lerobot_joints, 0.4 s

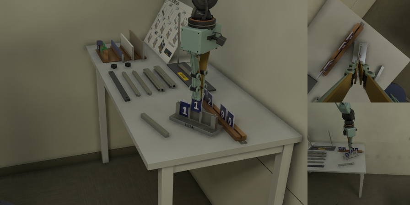R joints 18 55 85 0 41 -138, 885 -272 927, 0 0 -100, -86 -51 0, 3. Torso joints 228. Camera 360 -1390 1485, 28 86 -44, 95 -31 0
{"j1.pos": 17.6, "j2.pos": 54.9, "j3.pos": 84.5, "j4.pos": -0.2, "j5.pos": 40.6, "j6.pos": -137.9, "grip.pos": 2, "t1.pos": 228.2}

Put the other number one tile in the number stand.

{"j1.pos": 17.6, "j2.pos": 57.2, "j3.pos": 84.5, "j4.pos": -0.1, "j5.pos": 38.3, "j6.pos": -138.1, "grip.pos": 0, "t1.pos": 228.2}
